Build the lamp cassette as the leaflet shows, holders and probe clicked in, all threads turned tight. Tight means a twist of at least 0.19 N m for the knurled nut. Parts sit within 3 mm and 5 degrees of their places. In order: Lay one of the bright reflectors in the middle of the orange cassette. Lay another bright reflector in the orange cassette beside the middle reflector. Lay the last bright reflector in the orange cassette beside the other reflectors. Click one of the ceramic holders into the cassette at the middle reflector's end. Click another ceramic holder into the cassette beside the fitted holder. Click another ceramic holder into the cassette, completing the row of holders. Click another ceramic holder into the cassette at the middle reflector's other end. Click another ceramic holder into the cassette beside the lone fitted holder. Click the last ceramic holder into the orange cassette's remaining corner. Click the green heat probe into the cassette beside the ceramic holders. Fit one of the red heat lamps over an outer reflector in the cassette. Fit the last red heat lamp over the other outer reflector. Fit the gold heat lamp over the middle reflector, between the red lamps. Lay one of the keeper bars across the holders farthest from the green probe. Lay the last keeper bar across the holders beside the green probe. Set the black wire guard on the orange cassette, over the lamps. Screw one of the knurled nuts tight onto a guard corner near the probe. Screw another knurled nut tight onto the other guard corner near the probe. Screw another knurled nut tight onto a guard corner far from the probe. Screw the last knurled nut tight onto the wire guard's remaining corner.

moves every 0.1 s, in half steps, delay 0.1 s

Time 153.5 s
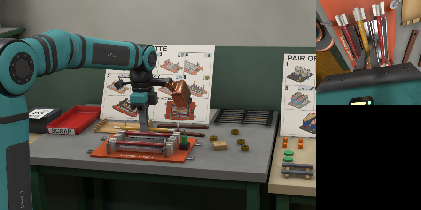C516 R482634636500600500526500596011

R498498499
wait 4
R499510497
R499520497
R499526497
R499522497
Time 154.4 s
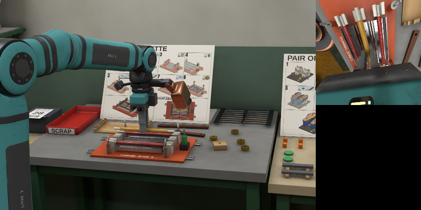C516 R482636636500600500526500596011

R499516497
R501510498
R501508498
R501510498
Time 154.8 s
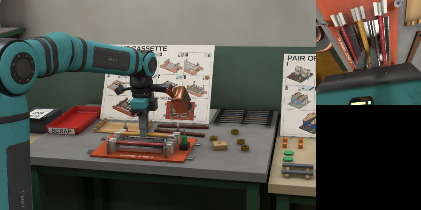C516 R482639636500600500526500596011

R498514499
R498518499
R498514499
hold
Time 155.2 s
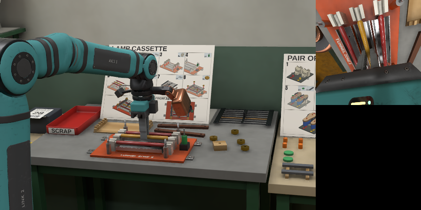C516 R482641636500600500526500596011

hold
hold
R499498497500500500509
hold
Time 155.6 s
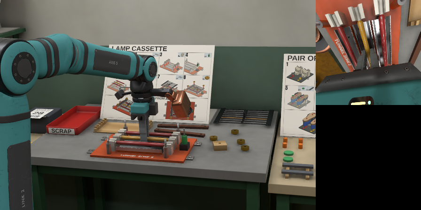C516 R482642636500600500526500596012

hold
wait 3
R500478500
R503456504500502500500
R517438519500504500500
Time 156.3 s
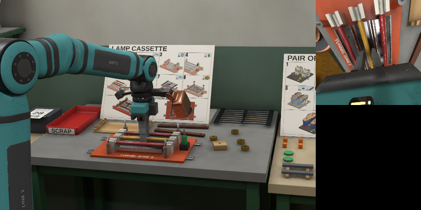C516 R482641636500600500526500596020

R537434543500508500505
R566448574500512500500
R590466599500514500507
R604486615500516500500
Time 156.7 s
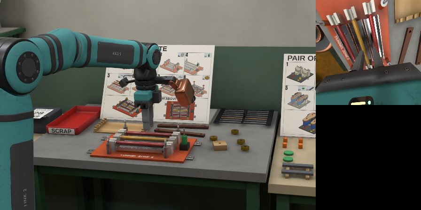C516 R486632641500600500530500595025

R608502621500516500500
R598526610500514500500
R582548593500512500500
R555558560501510498500
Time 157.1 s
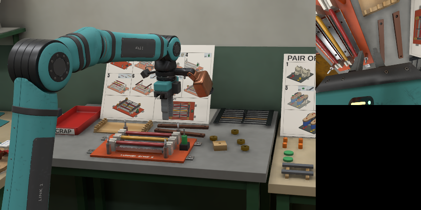C516 R504632662500600499538501592028

R533556534
R514538513503504499500
hold
hold
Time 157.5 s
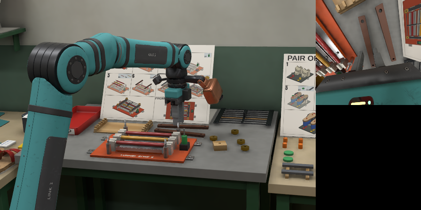C516 R510640668500600500542500591028

hold
hold
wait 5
R499510497
R499522497
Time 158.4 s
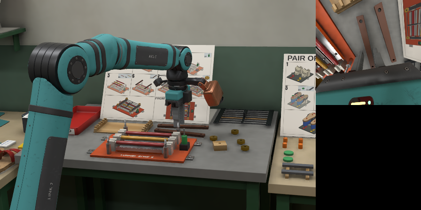C516 R510641668500600500542500591028

R499532497
R498532499
R498526499
R498520499
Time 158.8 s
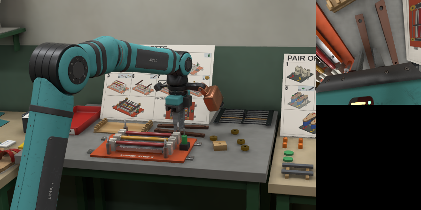C516 R510647668500600500542500591028

R501512498
hold
hold
hold
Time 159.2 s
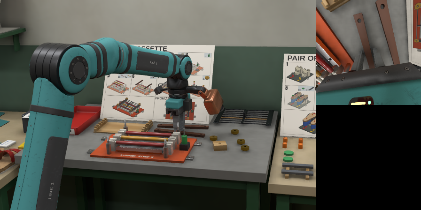C516 R510649668500600500542500591028

R498498499500500500471
hold
hold
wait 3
R497474496500488500500
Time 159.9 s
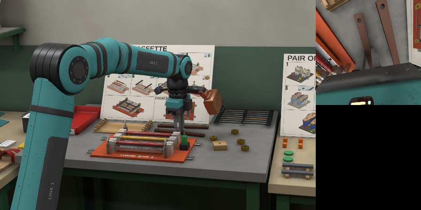C516 R510649668500600500542500591017

R492450494500474500500
R476424486500450500500
R456412476500430500500
R431418464500416500500
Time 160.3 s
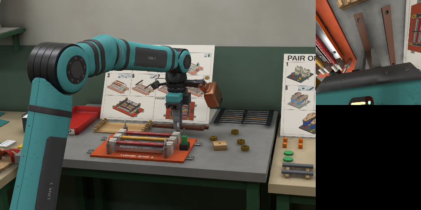C516 R507640666500600500522500598017

R413432455500410500500
R398452448500406500500
R393466446500406500500
R392472443500406500500
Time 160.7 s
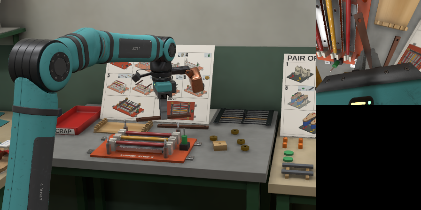C516 R493631659501600500471500596017

R390474442500406500500
R390476442499406502500
R390476442499406502500
R392480443499408502500
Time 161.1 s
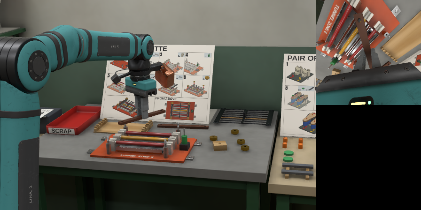C516 R478628652501600500432501574017

R396484445499412502500
R414494454499428502500
R438504468499448502500
R465508481502470501500
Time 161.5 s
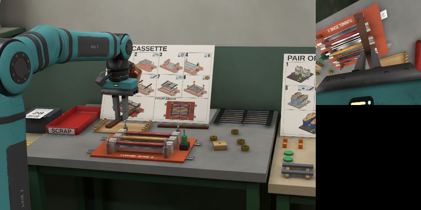C516 R461626643501600500405501533017

hold
hold
hold
hold
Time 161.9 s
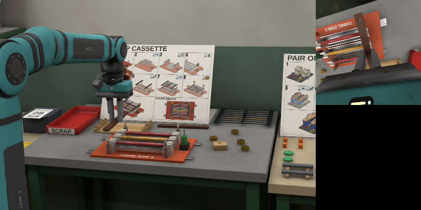C516 R459627642500600500404500527017

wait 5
R499508497
R499520497
R498524499
R500520500
R500512500
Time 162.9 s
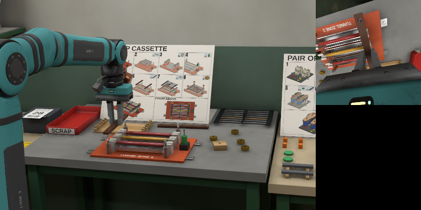C516 R459630642500600500404500527017

R501510498
R499510497
R499514497
R499520497
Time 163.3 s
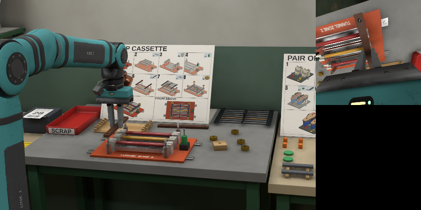C516 R459633642500600500404500527017

R499524497
R501526498
R501524498
R501518498
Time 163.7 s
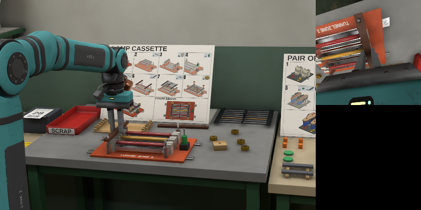C516 R459636642500600500404500527017

R499512497500500500500
hold
hold
R499500497497500501510
R499500497497500501508
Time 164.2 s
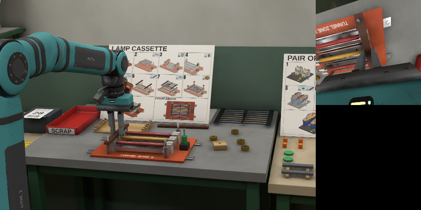C516 R459638642500600501404500527017

hold
R500498500500500500500
hold
hold
hold
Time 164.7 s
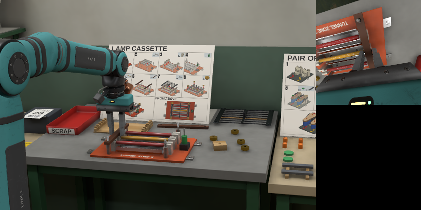C516 R459638642500600500404500527025

R499496497
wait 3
R501478498500504500500
R505458503500512500500
R526442519500528500500
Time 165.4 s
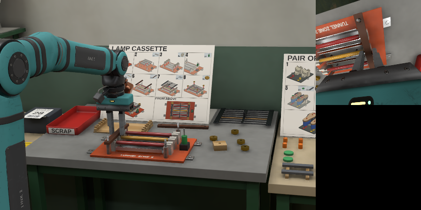C516 R459637642500600500404500528025

R549440537500546500500
R577452557500562500500
R595470570500570500503
R605484578500574500500
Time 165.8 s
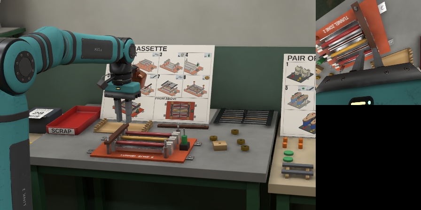C516 R469628650500600500416500555028

R607492581501576498500
R609496582501576498500
R609496582501576498500
R611498583501576498500
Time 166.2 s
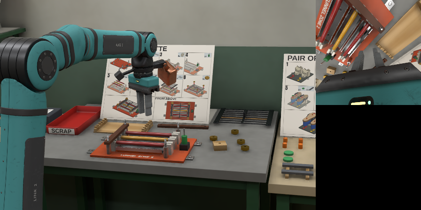C516 R486627663500600500446500584028

R609500582500576500503
R609506582501576498500
R604518579501576498500
R593542570501574498500
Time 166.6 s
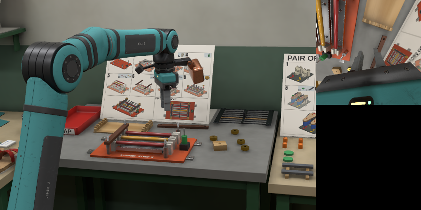C516 R504628676500600500485500599031

R575562556500568500500
R549570537500554500500
R526562519500540500500
R510540507
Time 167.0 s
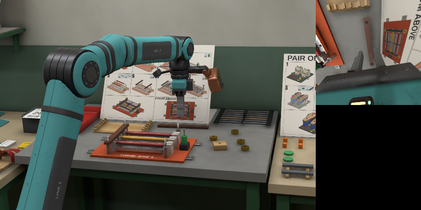C516 R514639684500600500518500598031

hold
hold
R499500497
hold
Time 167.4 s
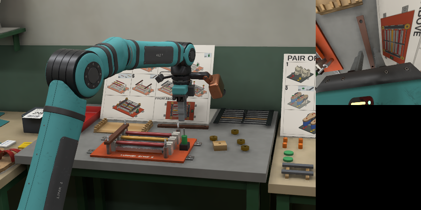C516 R514641684500600500522500597031

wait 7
R501510498
R501522498
R501532498
R499532497
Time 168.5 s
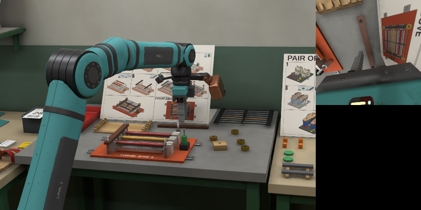C516 R514643684500600500522500598031

R499526497
R498520499
R498512499
hold
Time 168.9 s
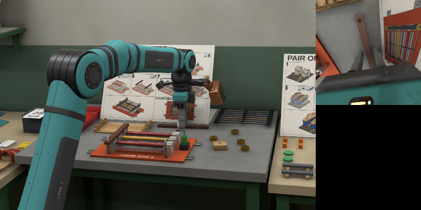C516 R514648684500600500522500597031

hold
hold
R499498497500502500469
hold
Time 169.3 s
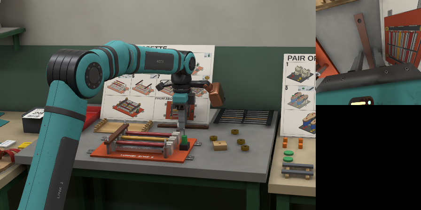C516 R514649684500600500522500597031

hold
hold
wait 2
R499474497501490498500
R499450493501476498500
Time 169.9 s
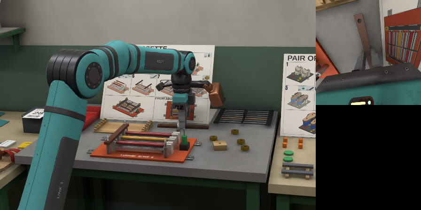C516 R514648684500600500522500597017

R496420480501456498500
R492404461500438500500
R488408434500426500500
R483418412500420500500
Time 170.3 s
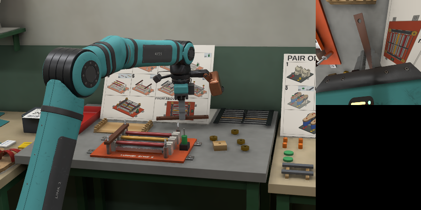C516 R513638681500600500499500600017

R478440394500420500500
R478456385500420500500
R478468380500418500500
R477472378499418502500
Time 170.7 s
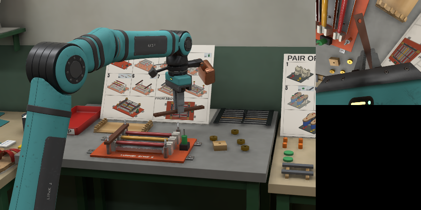C516 R510628662501600500451500587017

R475474377500418500500
R476476375500418500500
R476482375500418500500
R477490382498422499500
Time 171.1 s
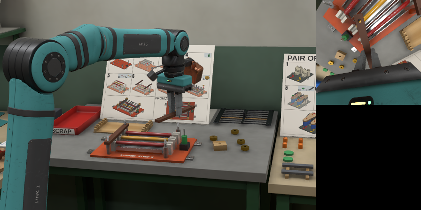C516 R507625645500600501421500562017

R482506404498436499500
R486520433498452499500
R492520463499472502500
R495512482499486502500
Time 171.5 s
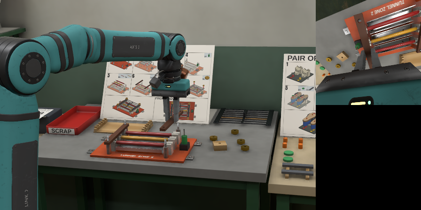C516 R504626630501600500404500529017

hold
R499498497500498500500
hold
hold
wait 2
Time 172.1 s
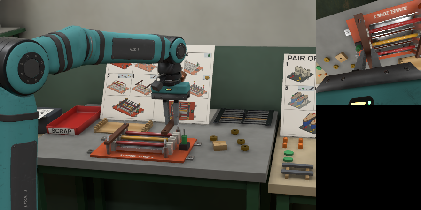C516 R504627630500600500404500527017

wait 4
R498510499
R498520499
R498524499
R498520499
R498514499
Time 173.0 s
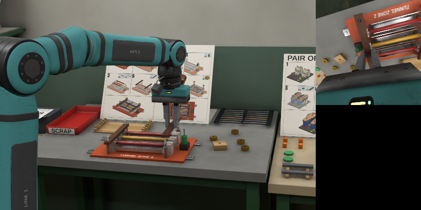C516 R504630630500600500404500527017

R499510497
R499510497
R499514497
R498520499
